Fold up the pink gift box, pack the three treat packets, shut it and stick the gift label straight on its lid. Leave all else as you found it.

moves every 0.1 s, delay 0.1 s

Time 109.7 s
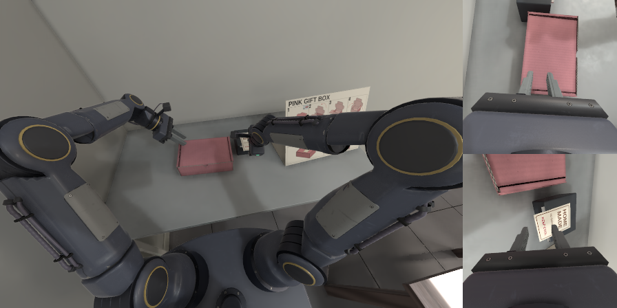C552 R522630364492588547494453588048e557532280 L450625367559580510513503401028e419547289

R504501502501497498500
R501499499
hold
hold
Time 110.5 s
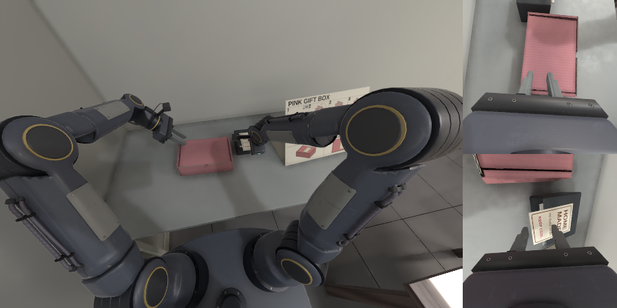C552 R523636369493588546486453587048e553533287 L450625367558581510513503401028e420547289

R500490502
R500487499500500501466
R500489498
R500492499
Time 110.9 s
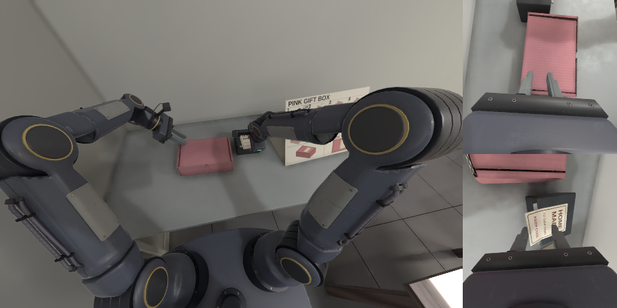C552 R523633371492588546487453587043e554533287 L450625367558581510513503401028e420547289

hold
hold
R500499499500500500486
hold
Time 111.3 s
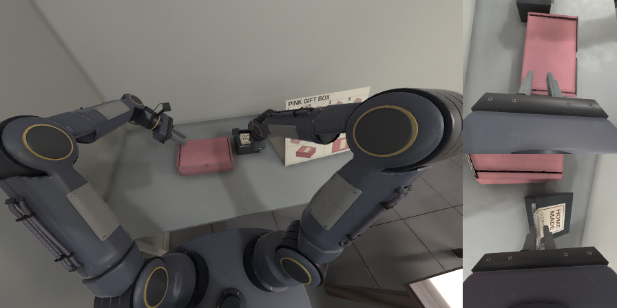C552 R523632371492588546486453587008e555533286 L450625367558581510513503401028e420547289

hold
hold
R500497500
R500480505
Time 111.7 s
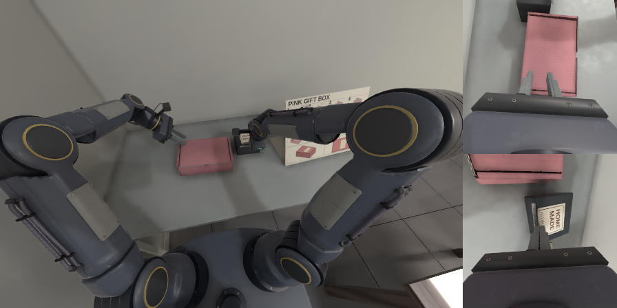C552 R523631371492588546487453587000e555533286 L450625367558581510513503401028e420547289

R498462511
R496456514
R490459512
R475471504
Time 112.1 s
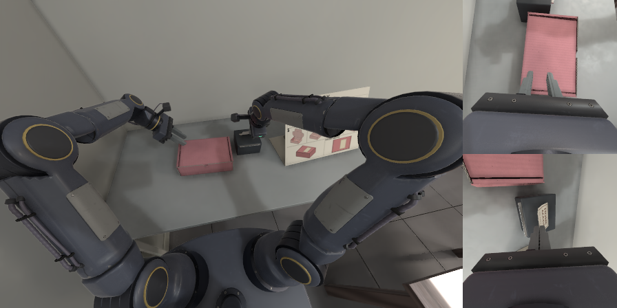C552 R522616376492588546487453587000e557533284 L450625367558581510513503401028e420547289

R460486496e478498503
R455496493501501499500e473499505
R452497491e472500506
R453497492e472501506
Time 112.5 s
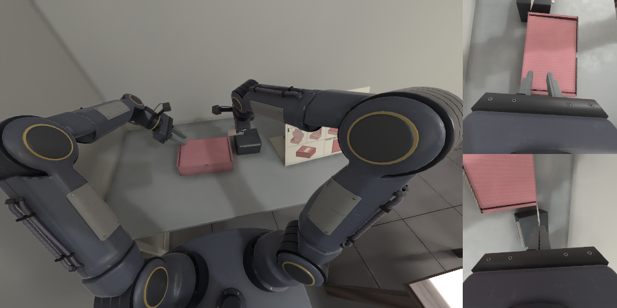C552 R505611375494588547487453587000e551532285 L450625367558581510513503401028e420547289

R453497492500500501500
R454498491
R454498491500501500500
R455498492
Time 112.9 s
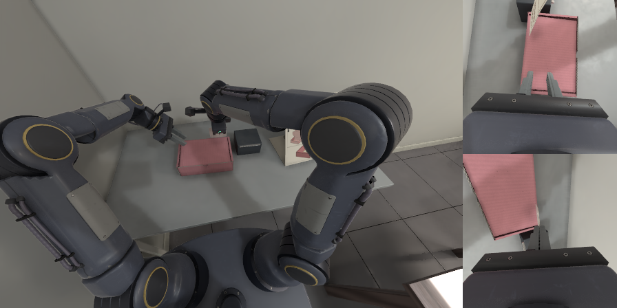C552 R484610371494588546487453587000e538533287 L450625367558581510513503401028e420547289

R459498493
R474498495
R489498497
hold
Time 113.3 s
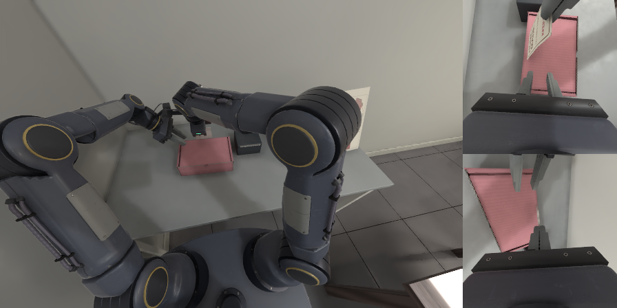C552 R470610369494588546488453588000e527536289 L450625367558581510513503401028e420547289

hold
hold
hold
R501504502500500501500
R501508504
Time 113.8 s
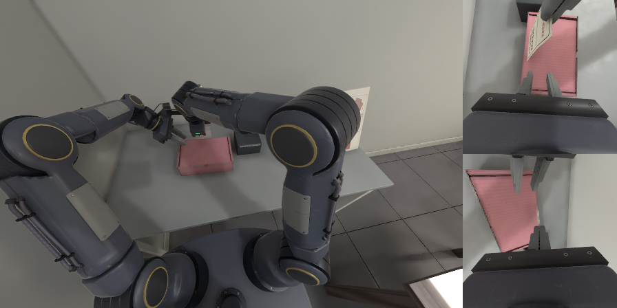C552 R469609369494588546488453588000e527536289 L450625367558581510513503401028e420547289

R502510496
R503511486
R504512480
R504513480
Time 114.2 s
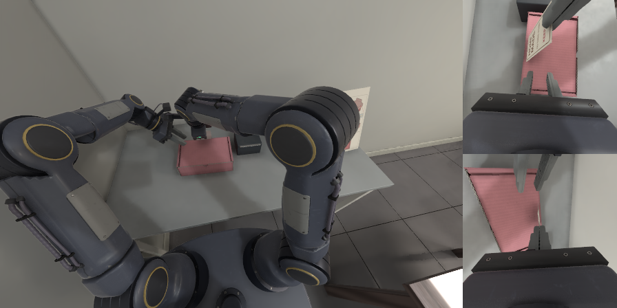C552 R470614367493588546488453588000e527536288 L450625367558581510513503401028e420547289

R503517481
R503521481 L504501500
R503523484 L520507501
R502524488e489502496 L537514502
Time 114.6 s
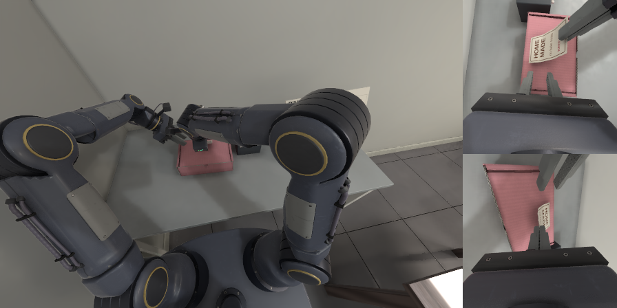C552 R471621359493588547488453587000e527534285 L450625367558581510513503401028e420547289

R502520493 L539518502
R502517495 L531518502
R501509497 L518516501
R500502498500500500514 L507513500
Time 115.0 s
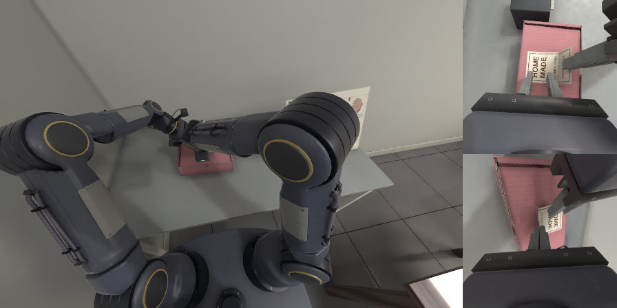C552 R472631356493588546488453588000e523535284 L465633368558581510513503401028e425548293

R500499499 L502508499
hold
hold
L500504500500500501500
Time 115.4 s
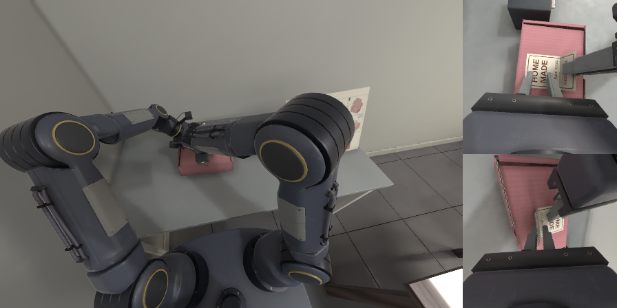C552 R472632356493588546488453588014e523535284 L467636369559580510513503401028e425549295

hold
hold
hold
R506492482500500500536
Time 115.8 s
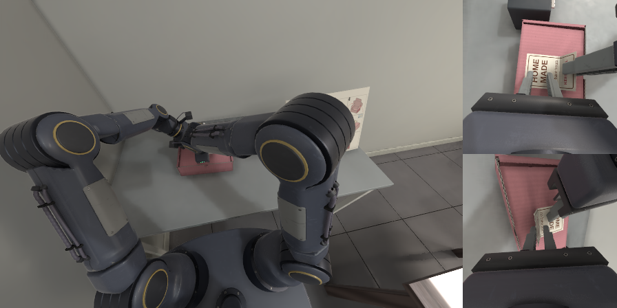C552 R471631356493588546488453588014e523535284 L467636369558581510513503401028e425549295

R514483466
R530479473
R543480491 L501503499
R550480498 L501497499499500506500
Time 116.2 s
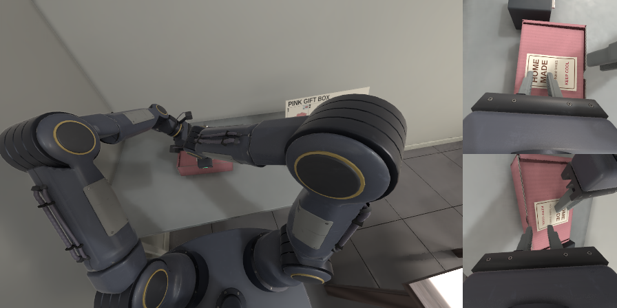C552 R478626347493588547488453587038e533532277 L467636369558581510513503401028e425550296

R551479498 L502492495498500512500
R549479498 L508491479498500516500
R549478498 L512497466498499517500
R549479498 L509507474499499511500
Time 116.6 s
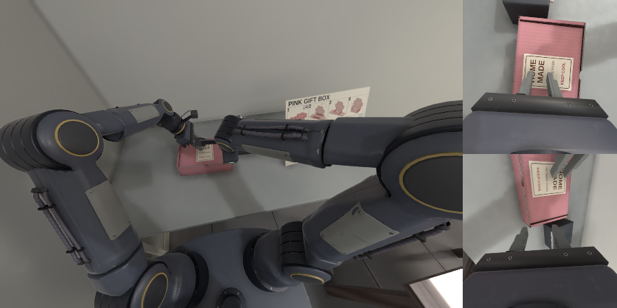C552 R499617346493588546488453587050e557530272 L468634365546589508512502401028e431545291

R545481499 L503513490
R528488500 L499511498
R509496499 L499502500
L498492499500500502500
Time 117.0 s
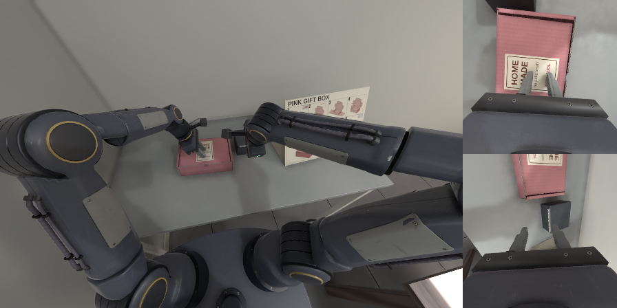C552 R516609346492588546488453588050e576535267 L470637359537593508513503401028e434542288

L495479499499500504522
L484471495499500504500
L469473491500500504500
L462475490500500504500e492492481
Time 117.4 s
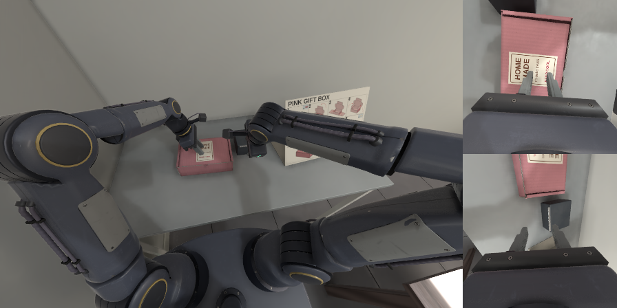C552 R517609345493588546488453588050e576535267 L467629358532594507513502401028e434540284

L462475490499500505500
L463474490499500505500
L462475490499500505500
L462476490499500504500
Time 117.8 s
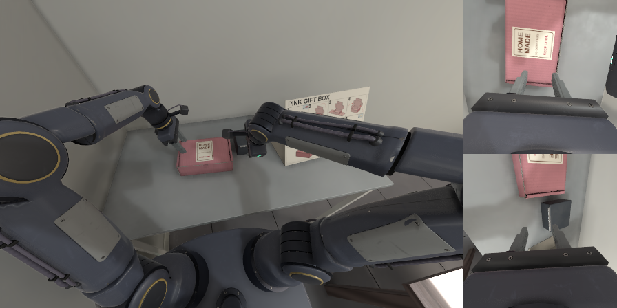C552 R517609345493588546488453588050e576535267 L450618354526596506513503401050e430537276

L467478491500500504500
L479485493500500503500
L492494497
L498499499
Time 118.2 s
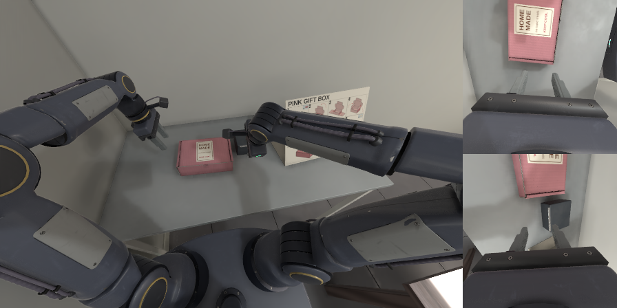C552 R517609346493588546488453588050e576535267 L437610351521598506513503401050e427536271

hold
hold
hold
hold
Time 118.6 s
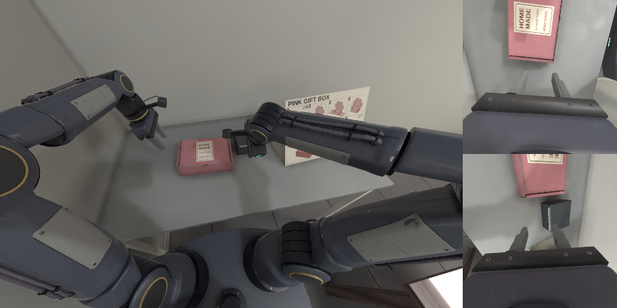C552 R517609346493588546488453588050e576535267 L436609351521598506513503401050e427536271

hold
hold
hold
hold
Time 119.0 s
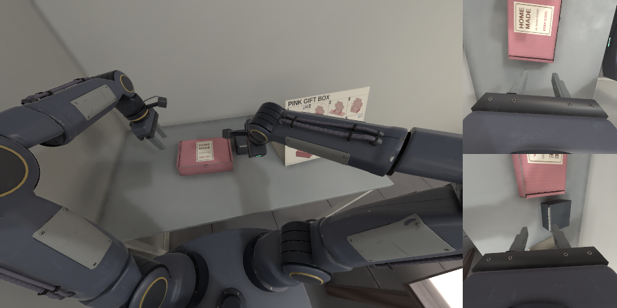C552 R517609346493588546488453588050e576535267 L436609351521598506513503401050e427536271

done
